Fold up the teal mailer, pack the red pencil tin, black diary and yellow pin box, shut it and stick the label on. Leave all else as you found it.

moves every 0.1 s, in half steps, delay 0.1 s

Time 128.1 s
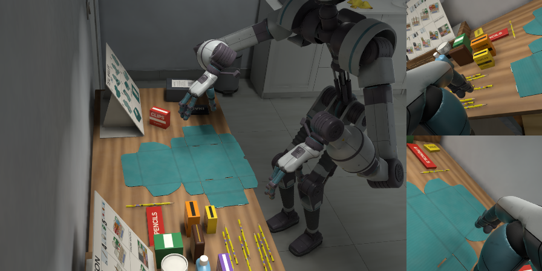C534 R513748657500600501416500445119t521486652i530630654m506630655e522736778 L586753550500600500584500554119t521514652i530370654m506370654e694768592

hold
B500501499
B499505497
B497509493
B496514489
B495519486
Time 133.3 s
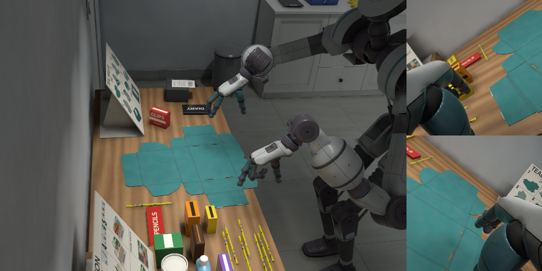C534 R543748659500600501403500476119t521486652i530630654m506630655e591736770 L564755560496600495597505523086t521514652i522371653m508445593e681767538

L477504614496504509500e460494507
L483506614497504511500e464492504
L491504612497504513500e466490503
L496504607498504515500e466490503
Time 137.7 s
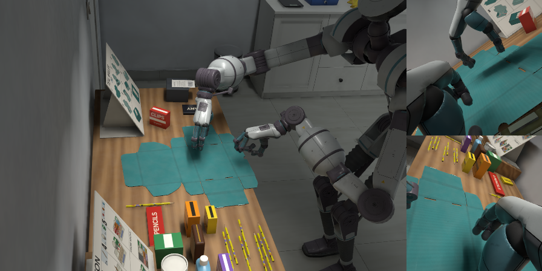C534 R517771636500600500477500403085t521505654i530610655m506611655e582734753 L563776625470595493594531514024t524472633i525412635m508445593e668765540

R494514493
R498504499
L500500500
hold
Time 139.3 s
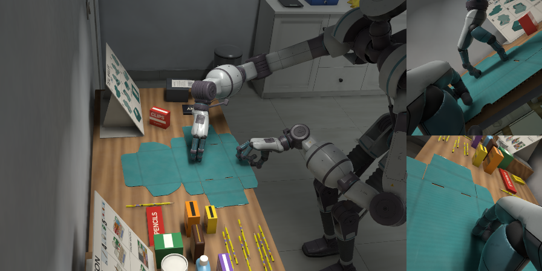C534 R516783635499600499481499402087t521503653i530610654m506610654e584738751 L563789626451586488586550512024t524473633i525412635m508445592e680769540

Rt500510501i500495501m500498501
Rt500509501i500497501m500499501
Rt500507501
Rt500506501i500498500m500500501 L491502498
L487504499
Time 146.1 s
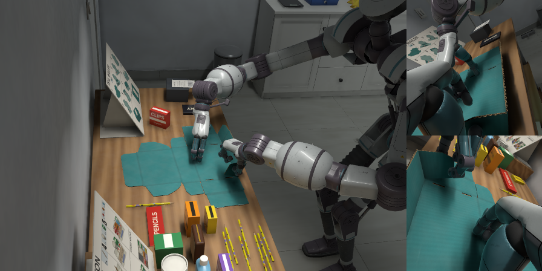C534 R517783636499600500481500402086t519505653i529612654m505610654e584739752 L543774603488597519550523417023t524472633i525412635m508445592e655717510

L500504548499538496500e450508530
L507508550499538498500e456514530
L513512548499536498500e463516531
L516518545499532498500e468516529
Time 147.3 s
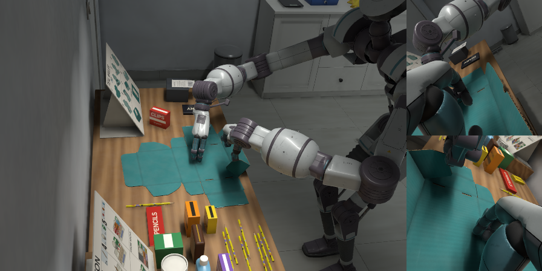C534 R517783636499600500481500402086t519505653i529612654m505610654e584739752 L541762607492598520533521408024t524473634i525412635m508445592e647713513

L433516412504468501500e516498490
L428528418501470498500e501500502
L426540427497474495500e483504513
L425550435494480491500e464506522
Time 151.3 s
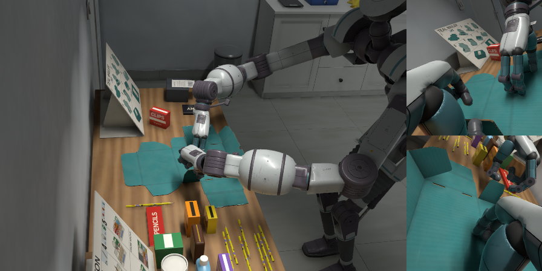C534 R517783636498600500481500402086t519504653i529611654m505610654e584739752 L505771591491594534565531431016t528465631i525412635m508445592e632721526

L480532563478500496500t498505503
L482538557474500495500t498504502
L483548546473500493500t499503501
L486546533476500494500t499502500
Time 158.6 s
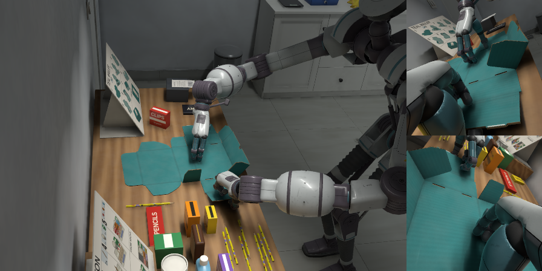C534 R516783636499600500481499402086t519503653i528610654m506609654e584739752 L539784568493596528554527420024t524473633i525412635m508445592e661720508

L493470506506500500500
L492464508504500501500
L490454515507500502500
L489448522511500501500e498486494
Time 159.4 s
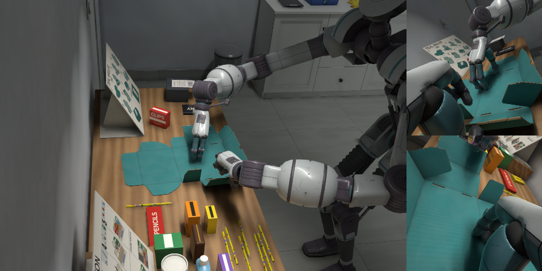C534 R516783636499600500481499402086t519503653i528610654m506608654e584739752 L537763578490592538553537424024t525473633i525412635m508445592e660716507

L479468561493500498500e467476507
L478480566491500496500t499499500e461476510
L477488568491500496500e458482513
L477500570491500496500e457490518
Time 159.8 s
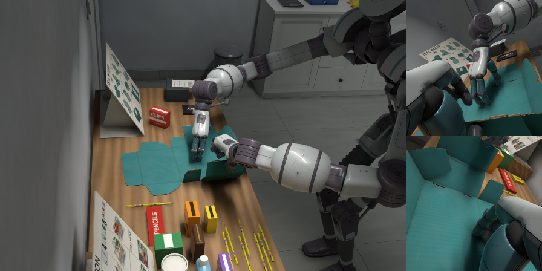C534 R516783636499600500481499402086t519502653i528610654m506608654e584739752 L534756590492594534554533422023t524472633i525412635m508445592e654712509

L477508570491500498500e454494523
L477514568491500498500e455494525
L480522563491500498500
L483522552493500498500t501500501
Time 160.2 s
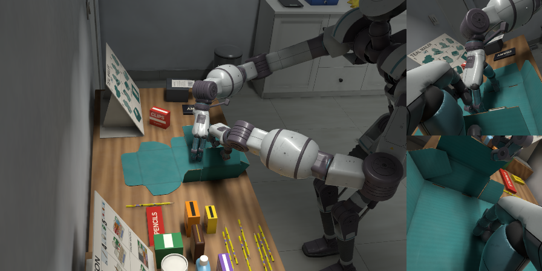C534 R516783636499600500481499402086t519503653i528610654m506608654e584739752 L530757604494596527554526420023t524472633i525412635m508445592e644710513

L491496519
R507546502 L496462486501500502500t501501501
R507530502 L495444460499498504500
R506512500 L493448452495496503500e515464479
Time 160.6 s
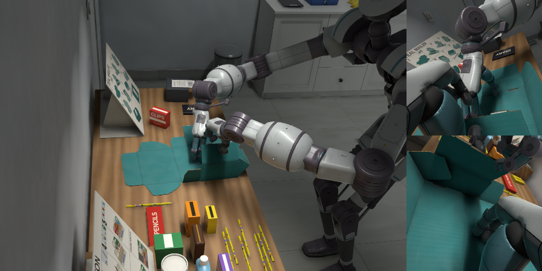C534 R516783636499600500481499402086t519503653i528610654m506609654e584739752 L529754609494597524554523419023t524472634i525412635m508445592e640709515

R506494500 L484470455488494503500e505462486
R504478501t502502500i501500500 L479494466484494502500t500500499
R501478502t501500500 L487508483488496501500
L496504493
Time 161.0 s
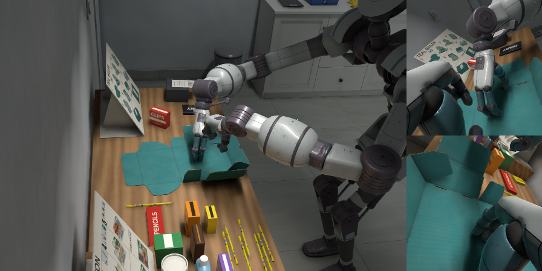C534 R517781636500600500482500402084t521506653i530610655m506610655e584738753 L526748600491598516557519420024t524472634i525412635m508445592e641702512

Rt500499500
hold
hold
hold
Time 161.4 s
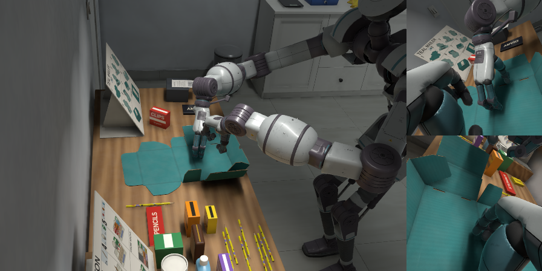C534 R517779636500600500482500402084t521506653i530610654m506610655e584737753 L525748599490598514557517420024t525472633i525412635m508445592e641702512

R500504500 L502504501
R500506500 L505502503
L504502501
hold
hold
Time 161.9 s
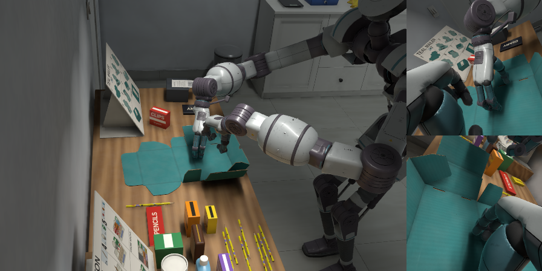C534 R517780636500600500482500402084t521505653i530610654m506610655e584737753 L526748599490598514557517420024t525472633i525412635m508445592e642702512

hold
Lt500501502i500498503m500500502
Lt500508511i499489512m499498516
Lt501523519i501473518m498481543
Lt499533517i503466514m497444556
Lt500532508i506472505m498430543
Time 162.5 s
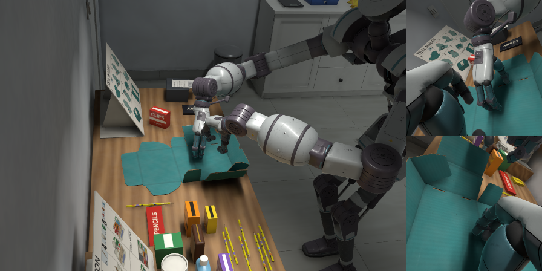C534 R517780636500600500482500402084t521505653i530610654m506610655e584737753 L526748599490598514557517420041t525482645i524398649m507443613e642702512

Lt497519500m499445517
Lm500474501
Lt498503499m500491499
Lt499501500
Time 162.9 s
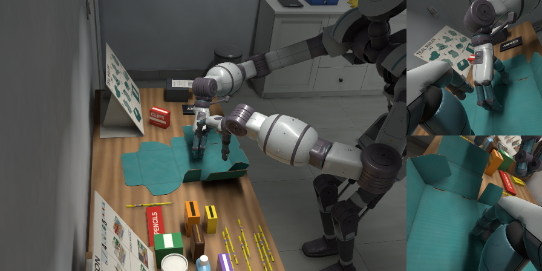C534 R517780636500600500482500402084t521505653i530610654m506610655e584737753 L526748599490598514557517420119t523513652i530372654m505373655e642702512

R500498500 Lt499494501i500502500m500503500
R498480501 Lt499489501i500505500m500507500
R495458503 Lt500488501i500507500m500510500
R500440515500502500500 Lt500489501i500506499m500511500
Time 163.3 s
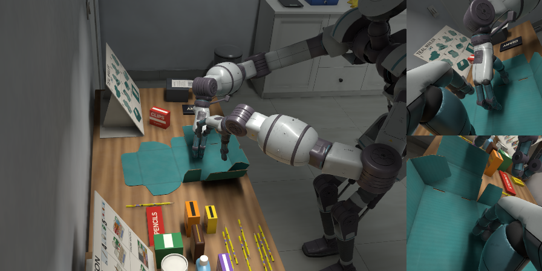C534 R517778636500600500482500402084t521505653i530610654m506610655e584737753 L526748599490598514557517420113t521509653i530378656m505374654e642702512

R510436530e497472536 Lm500511500
R521438548e506470552 Li500505499m500505500
R529442561 L499504504t500499498m500505500
R530444564 L494516518495498497500t500500499i500504500
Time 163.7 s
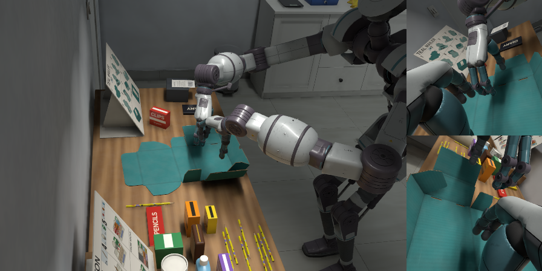C534 R519765642499600500481500402084t521505653i530610654m506610655e583731760 L526748599490598514557517420092t522497654i530385655m505386654e642702512

R529450561 L488534532490498492500t500497500i500503500
R522458550 L481548544485498490500t500495500i500504500m500502500
R517470539 L479556547484496488500t500499500i501500500m500501500
R510484522 L486562539487496491500t500498500i500501500m500501500e455504535
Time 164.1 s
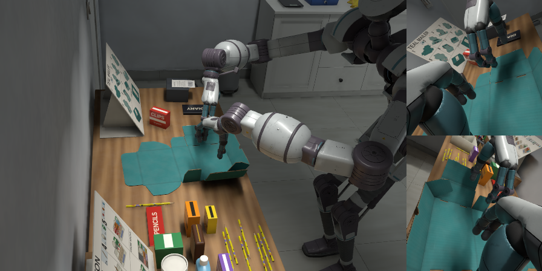C534 R525754655499600500481500402084t521505653i530610654m506610655e587726772 L524754605494600508559509420085t522495654i530390655m505389654e635702517

R504494507 L490564523490498494500t500501500i500499500m501500500e473508524
L496562509
L499560502
L500560500
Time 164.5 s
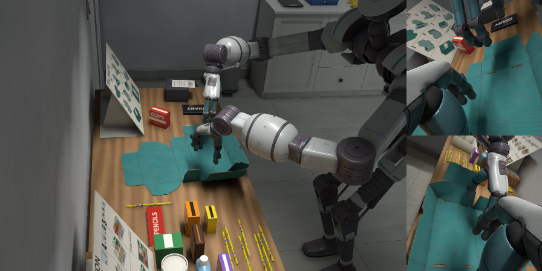C534 R526752658500600500481500402084t521505653i530610654m506610655e588725775 L522769610500600500560500420085t522494654i530389655m506390654e628707523

L500556500m499500500
L500546500
L500536500
L500532500e499508504
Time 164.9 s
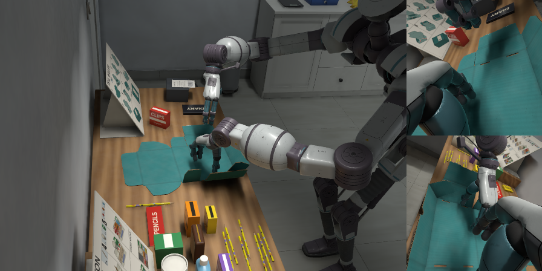C534 R526752658500600500481500402084t521505653i530610654m506610655e588725775 L522780611500600500560501420085t522494654i530389655m506390654e629711525

L500534500
L502536499
L503548497t499499500
L503550497t499498500m501498501
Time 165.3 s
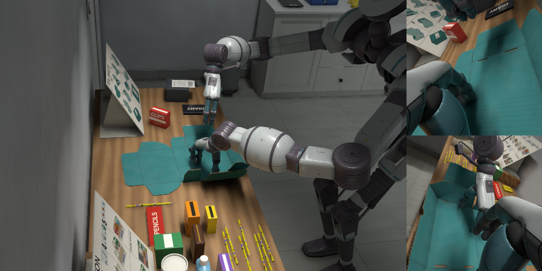C534 R527751658500600500481500402084t521505653i530610654m506610655e588725775 L521783611499600500560500420086t522496653i530390655m505391654e628712526

hold
Lt500497500m501497501
hold
Lt499496501
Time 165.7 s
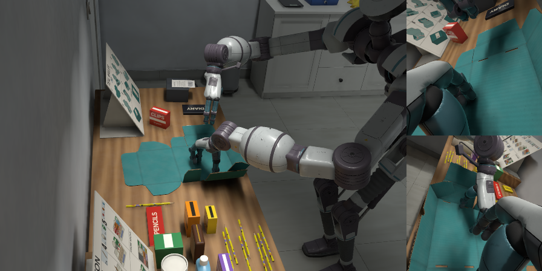C534 R527751658500600500481500402084t521505653i530610654m506610655e588725775 L521783611499600500561501421086t522497653i530390655m506391654e628712526

Lt499495501m501496501
R491504498
R487504497 Lm501496502
R486502495 Lt499494501i500499500m501495502
R489502497
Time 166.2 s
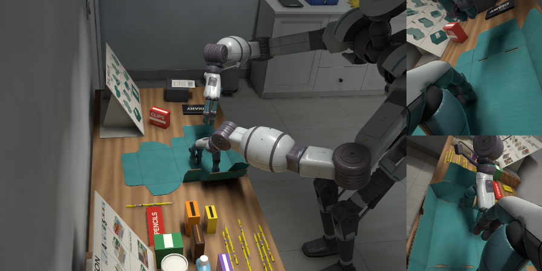C534 R526751658500600500481500402084t521505653i530610654m506610655e588725774 L521783611499600500561501421086t521497653i530390655m506391654e628712526

hold
Lt499494501
Lt499493501m500494502
Rt500499500i499502500m500498499
Rt500495501i497507501m500481494 Lt499493500
Rt500488500i495513500m500461477
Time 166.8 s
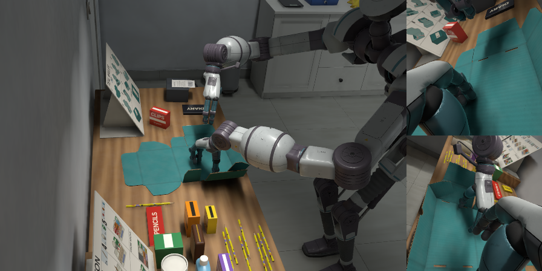C534 R526751658500600500481500402085t521504654i529613655m506605653e588725774 L521783611499600499561500421086t522496654i530389655m506390654e628712526

Rt500484499i493512499m502450451 Lt499493500
Rt500486498i494511498m502465448 Lm500494502
Rm502485465
Lt499492500m500493502
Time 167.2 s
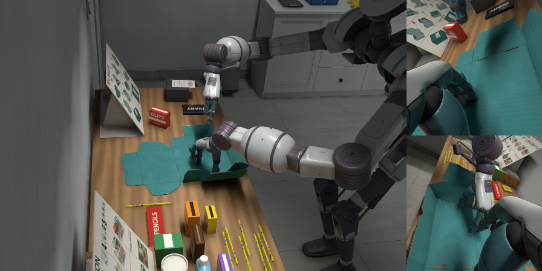C534 R526751658500600500481500402085t521487652i521628653m508555597e588725774 L521783611499600500561500421086t522496653i530389655m506390654e628712526

Ri500501500m500499496
Rm500500498
L501550498t499492501
R494506500498502501500t500507502i500497501
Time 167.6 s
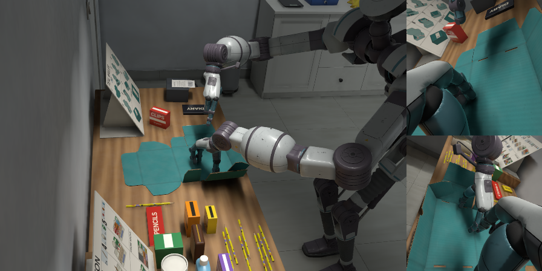C534 R526751658500600500481500402085t521486652i521629653m508554593e588725774 L522783611499600500561501421086t522496653i530389655m506389654e628712526

R499510502496506501500t500511502i500495502 L502552499501500498500i500501500
R506512507494510502500t500513501i500492501 Lt498491501
R511514510493514504500t500512500i500491501
R511514511493518504500t500509499i500490500 Lt499491501m500493502
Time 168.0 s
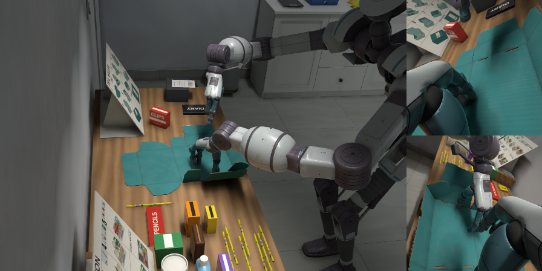C534 R529752659497600496474495404066t521500654i521620655m508554593e592727779 L522783611499600499561500421086t521496653i530389654m506390654e628712526

R514516513491520505500t500509500i500490500
R514516513489522505500t500509500i500490500 Lm500492503
R516518512489522507500t501509496i500490498 Lt499490501
R516516514491520506500t501511488i500490492
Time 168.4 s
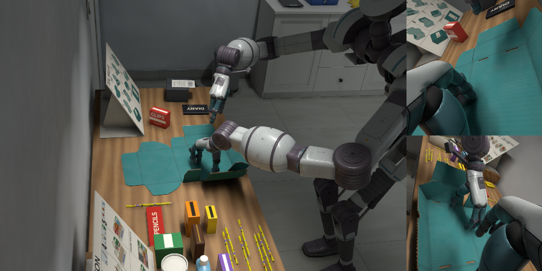C534 R532754662493599490461488409051t521510653i522608655m508554593e598728785 L522783611499600499561500421086t521496653i530389654m506390654e628712526

R518518514491520505500t502510484i502490487e539502539
R516518512489520505500t502507486i503491483 Lm500492502
R516518512489520505500t501504490i502491488 Lt499491500
R516516512489520505500t500506495i501496494 Lt500496500i500502500m500497501
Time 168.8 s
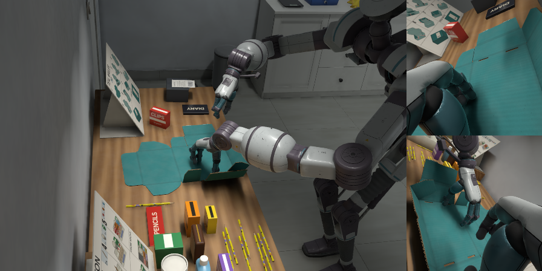C534 R538756665485598484447478418030t524523635i524592636m508554593e609730795 L522783611498600500561501421085t521495654i530389654m506390655e628712526

R516518512491522506500t500503498i500501500 Lt500495500i500504500m500501500
R518518512491522506500t500504499i500498499m500500499 Lt500493500i500504500m500502499
R518518512491520505500t500497501i500499499m500500499 Lt500494500i500502500m500501500
R516516512491520505500t501500500i500497499m500499500 Li500500501m500499501
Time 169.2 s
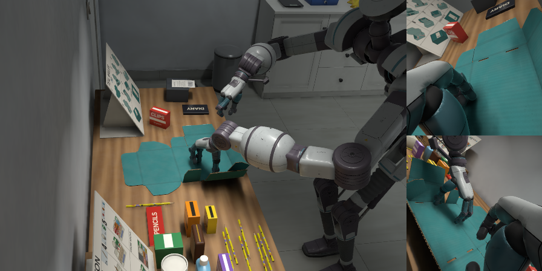C534 R542758668479596480437471428025t524527633i525591635m508555593e616733799 L521783611499600500561500421085t521497653i530392654m506391654e628712526

R515516510491520506500t500503499i500497499m500499500 L505552497t500494501m500499501
R515514508493518506500t501510497i501492498m500500497 Lt500495501
R510514508495514503500t500501500i500500501m500501500 Li500499500
R505520505496510501500
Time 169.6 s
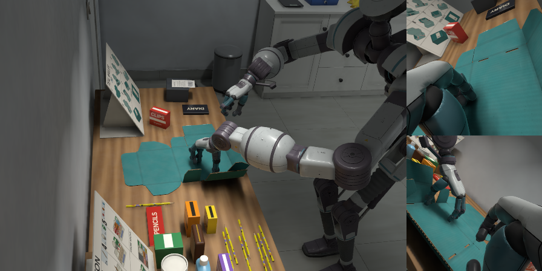C534 R547760670472593477429464440018t525531632i526585633m508554591e625738801 L521783611499600500561501421085t521497653i530392655m506391654e628713526

R498534501m500500502 Lt501496500m500499500
R496550499500502500500 Lt501497500
R493564498
R491568496
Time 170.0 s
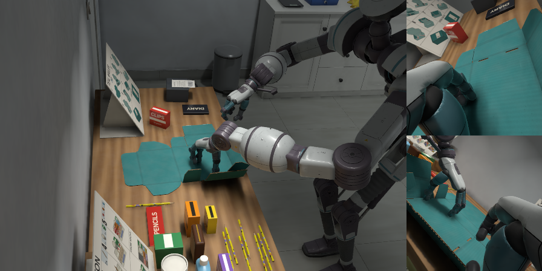C534 R548767671471593477427462443023t524528633i525589635m508554593e631742801 L521783611499600500561501421086t521497652i529391654m505391654e628712526

R482566496e512520491
R471552493e499516488
R460532490
R460516490 Li500499500
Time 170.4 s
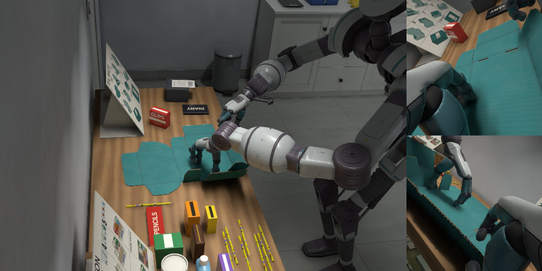C534 R544779670471593477427462443023t524528633i525589635m508554593e633747799 L521783611499600500561501421086t521497652i529391654m505391654e628713526

R474506495
hold
hold
hold
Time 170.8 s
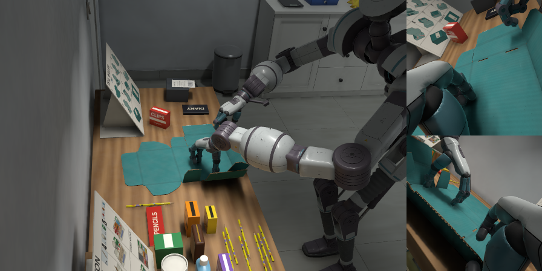C534 R540780669471593477427462443023t524528633i525589635m508554593e630748797 L521783611499600500561501421086t521497652i529391654m505391654e628713526

R493506498
hold
R493508498
hold
R496508499
hold
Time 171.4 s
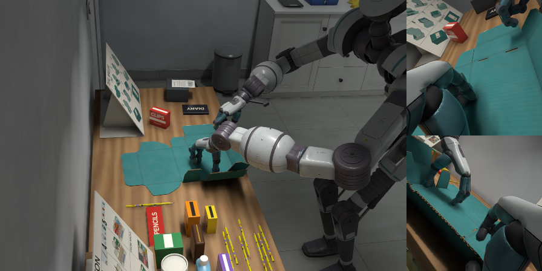C534 R540780669470593477427462443023t524528633i525589635m508554593e631748797 L521783611499600500561501421086t521497652i529391654m505391654e628713526

hold
R476496494501488498500
R460488490503476497500
R457488487505468495500
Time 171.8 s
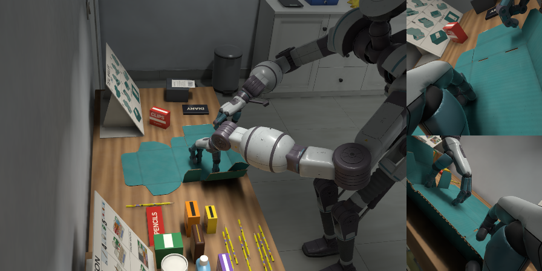C534 R538779668472593476431463438024t524527633i525589635m508554593e625743797 L521783611499600500561501421086t521497652i529391654m505391653e628713526

R467492484506464492500
R472492481504462493500
R477492477505462495500
R481492474507462494500t499501500
